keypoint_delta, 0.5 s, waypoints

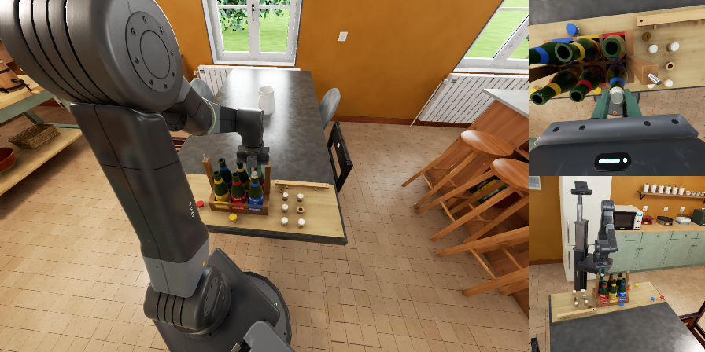R -38 506 468, 0 100 1, 99 0 -11, 27. Base. Head -49 48. Camera 763, 0 74 67, 100 0 0

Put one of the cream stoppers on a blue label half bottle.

R501501501478501500520501496 B500500500 E501500
